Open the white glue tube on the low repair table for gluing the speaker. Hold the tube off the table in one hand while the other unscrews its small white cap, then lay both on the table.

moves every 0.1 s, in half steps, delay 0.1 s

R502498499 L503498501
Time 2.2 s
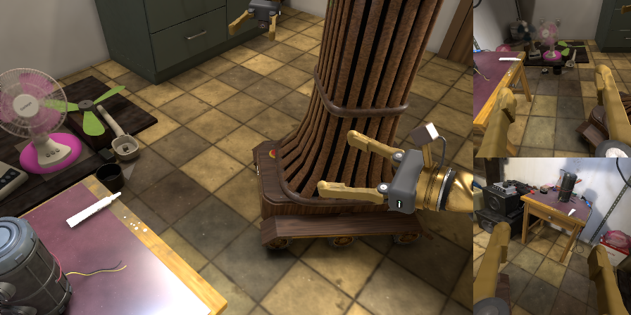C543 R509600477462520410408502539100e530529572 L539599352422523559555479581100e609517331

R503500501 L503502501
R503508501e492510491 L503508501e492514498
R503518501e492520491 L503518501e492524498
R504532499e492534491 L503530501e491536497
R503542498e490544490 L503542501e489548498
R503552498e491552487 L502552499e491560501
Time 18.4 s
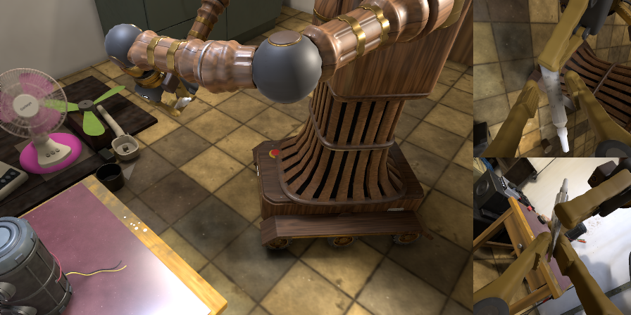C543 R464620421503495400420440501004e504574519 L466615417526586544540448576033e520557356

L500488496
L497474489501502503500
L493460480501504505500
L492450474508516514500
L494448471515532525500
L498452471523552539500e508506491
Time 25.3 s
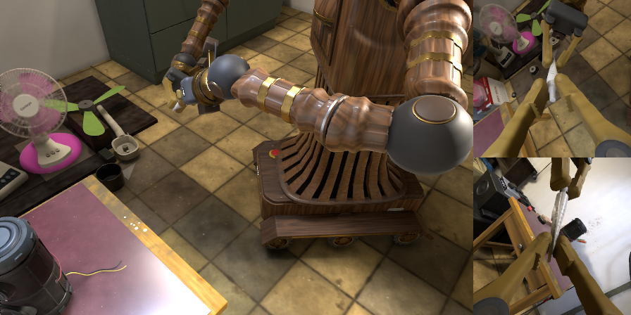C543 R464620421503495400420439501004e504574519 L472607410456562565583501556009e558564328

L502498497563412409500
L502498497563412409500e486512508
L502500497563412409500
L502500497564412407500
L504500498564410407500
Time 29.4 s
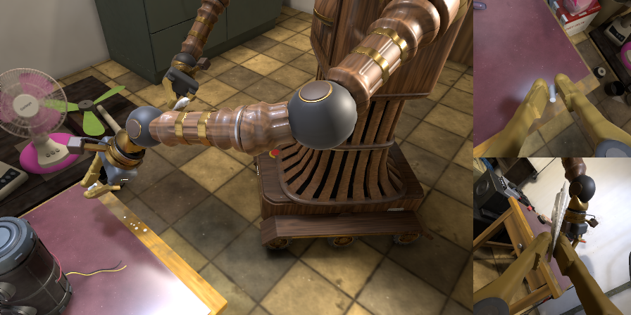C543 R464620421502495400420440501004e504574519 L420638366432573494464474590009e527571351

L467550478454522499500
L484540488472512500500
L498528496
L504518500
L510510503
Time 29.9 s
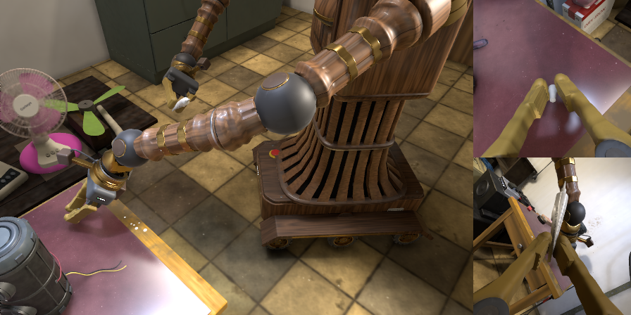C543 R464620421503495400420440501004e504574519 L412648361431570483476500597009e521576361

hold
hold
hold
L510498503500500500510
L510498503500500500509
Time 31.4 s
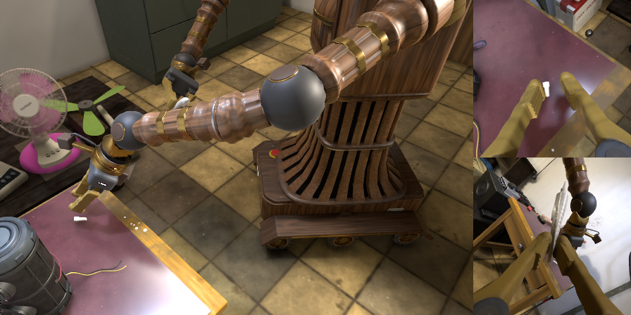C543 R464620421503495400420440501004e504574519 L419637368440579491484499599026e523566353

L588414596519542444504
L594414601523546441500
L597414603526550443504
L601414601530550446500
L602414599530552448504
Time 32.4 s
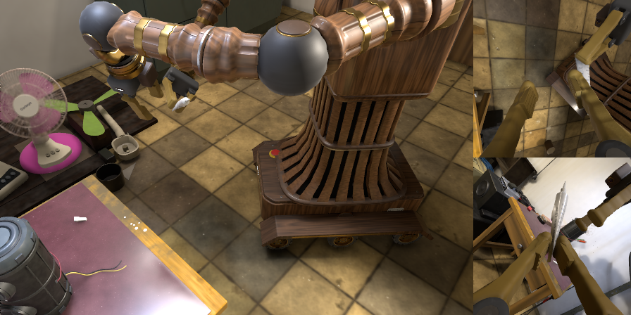C543 R464620421503495400420440501004e504574519 L457604406518590539537457582041e520553355

L537472531514518485500
hold
L509492508502504497500
L505498503501502498500
L504498500
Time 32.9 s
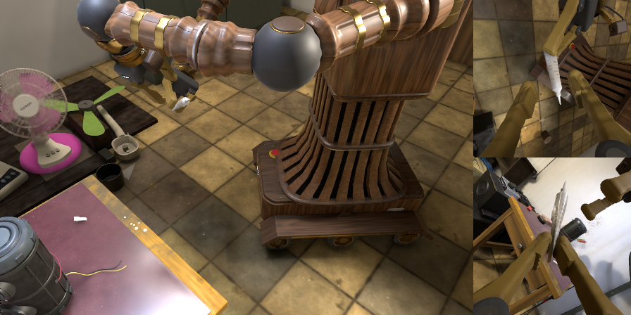C543 R464620421503495400420440501004e504574519 L462601410527586543540450577041e519553356

hold
L504500500
L506508506
L512522512500500500495
L517542522e491534520
L522556529500500500493
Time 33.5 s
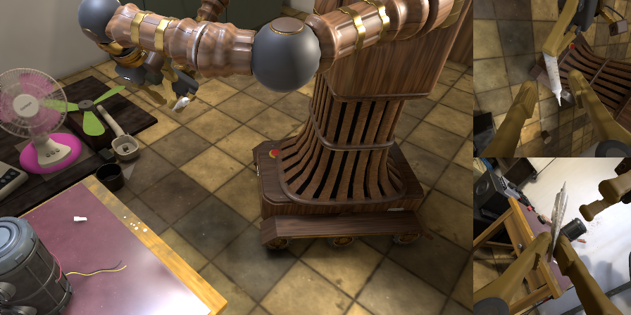C543 R464620421502495400420440501004e504574519 L463603411528586543540449576036e519555356

L521560531
L521554528
L517540522
L514526515
L509514508
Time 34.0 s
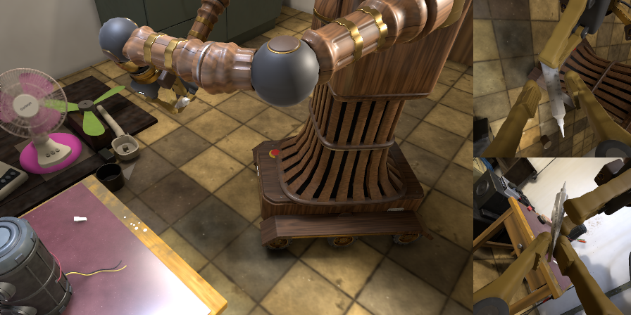C543 R464620421503495400420440501004e504574519 L466614417528586543540449576033e519560357

hold
hold
L503498499500500500481
hold
hold
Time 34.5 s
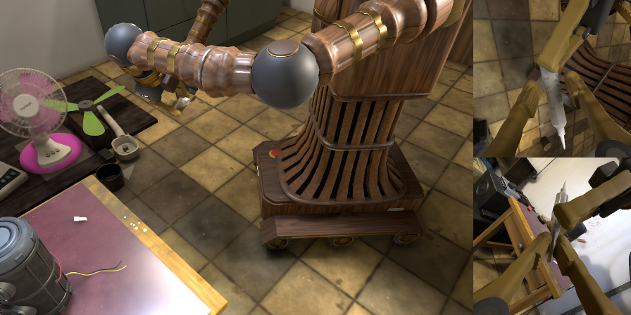C543 R464620421503495400420440501004e504574519 L467616418528586543540449576032e519561357

hold
hold
L503496502499500502493
L503498502499500502504
hold
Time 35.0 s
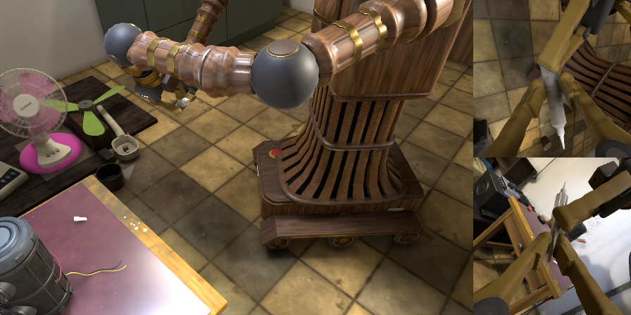C543 R464620421503494400420439501004e504574519 L467616418528586543540449576019e519560357

L503498499
hold
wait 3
R505498503500502500522
hold
hold
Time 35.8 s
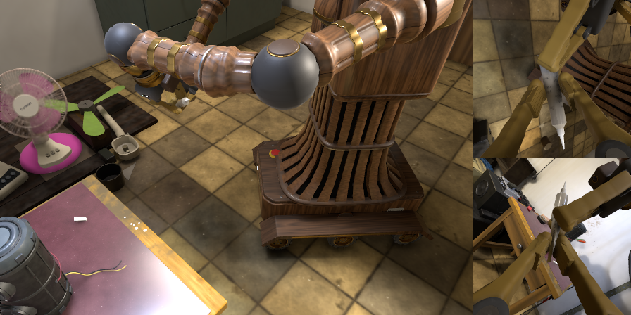C543 R464620421502494400420439502010e504574519 L467616418527586543540450576019e519560357

hold
R504496500
hold
R504496505500500500503
R505498512
R503500527500500500509 L500498496499496502500
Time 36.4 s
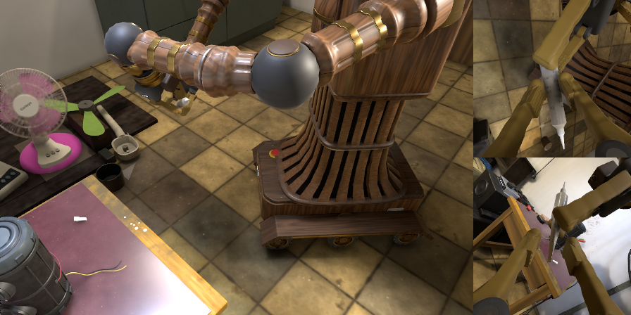C543 R464620421502494400420440502031e504574520 L467616418527586543540450576019e520560357

R502500543 L493500484497492505500
R502500557500500500508 L482504464489486510500
R502500564 L468508440483478518500
R503500558 L454514417476468525500
R503500546500500500503 L441520396472460532500
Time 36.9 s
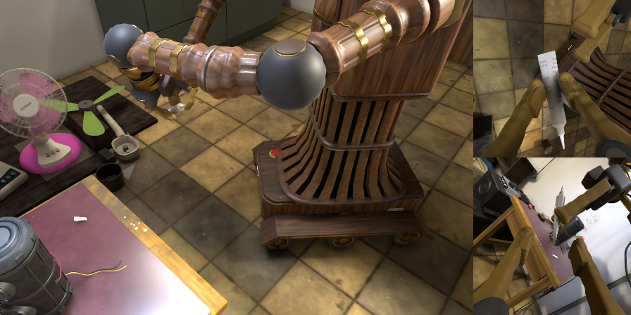C543 R464620431502494400420440502047e504573526 L462617411517591539536457583019e521559354

R504498528 L433526384470454536500
L430530378470452540500e516506481
R504498505 L431536376470452543500e520514482
L433542377472452544500e517520487
L433546377475454546500e514526492
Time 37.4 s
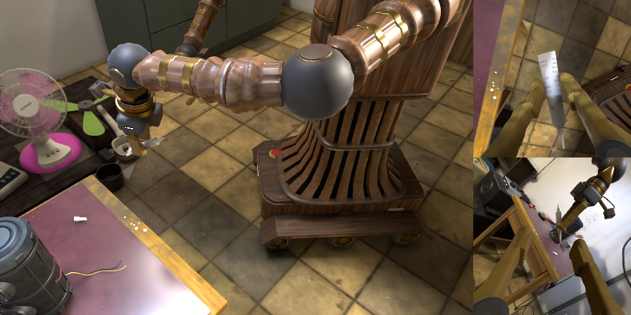C543 R464621436502494400420440502050e504572531 L448624386482597518513484598019e528557346

L432550379476454549500
L435556381478456550500
L436560384479458552500
L443562392482462550500
L451564409486468543500
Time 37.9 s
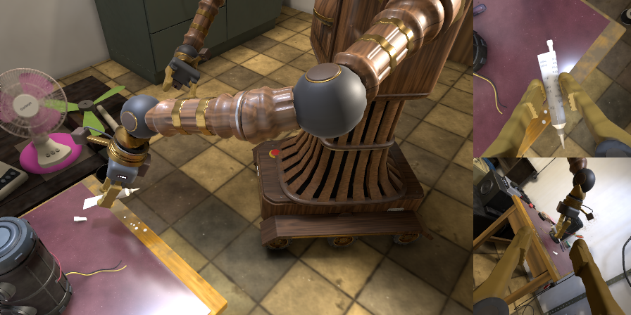C543 R463621436502494400420440502050e504572531 L431637358445583489480500598019e532564344

L467560434490476533500
L482554459494486522500
L494542478495492513500
L501530494
L504516500
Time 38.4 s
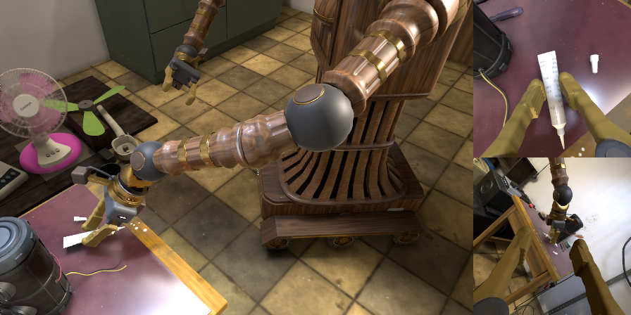C543 R463621436502494400420440502050e504572531 L426647348434572478469500595019e531572347

L506508501500500500500
hold
hold
hold
L505498503500500500512
hold
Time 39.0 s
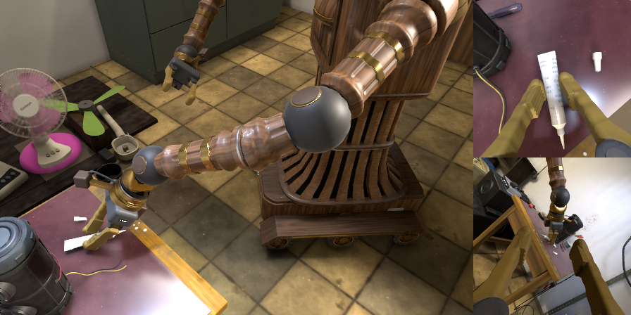C543 R463621436502494400420440502050e504572531 L426649348434572478469500595019e531573348

hold
hold
L505496503
L505490503
L510476503
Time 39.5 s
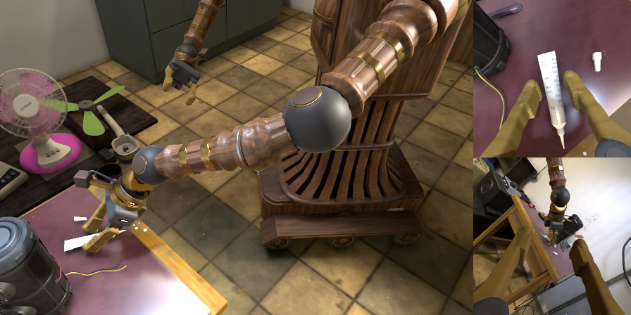C543 R463621436502494400420440502050e504572531 L426648348434572478469500595031e531573348

L514460504500500500503
L520440505500500500509
L528420507e515476479
L532410509500500500507
L535408511
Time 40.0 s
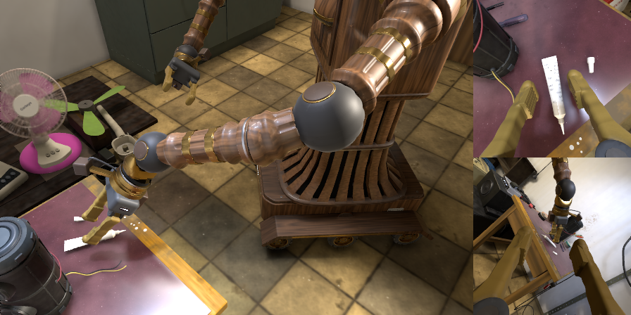C543 R463621436502494400420440502050e504572531 L429637349434572478469500595043e536567341

L532422509500500500503
L525440508
L518462506
hold
hold
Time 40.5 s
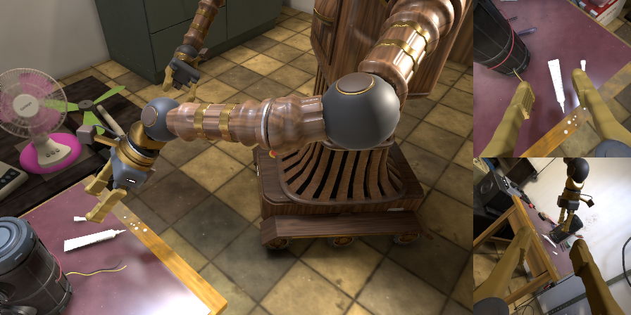C543 R464621436502494400420440502050e504572531 L434624351434572478469500595050e541562337

hold
hold
hold
hold
hold
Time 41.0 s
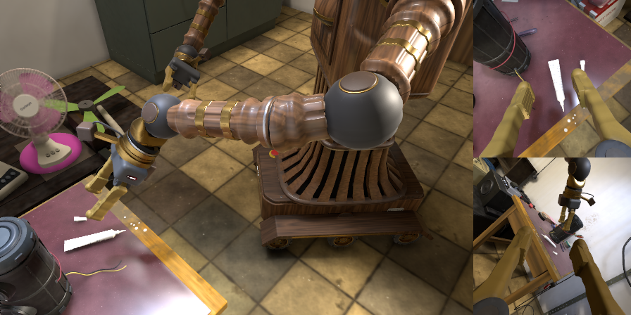C543 R463621436502494400420440502050e504572531 L434624351434572478469500595050e541562337

hold
hold
hold
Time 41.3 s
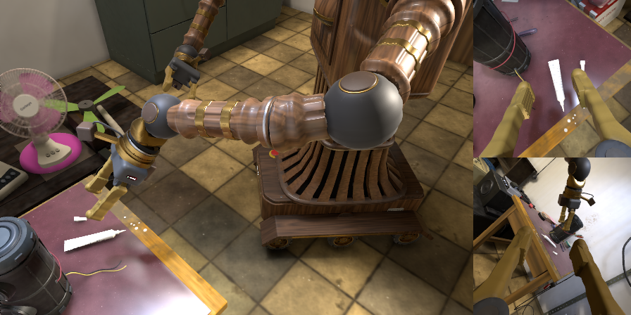C543 R463621436502494400420440502050e504572531 L434624351434572478469500595050e541562337

hold
hold
hold
hold
hold
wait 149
done
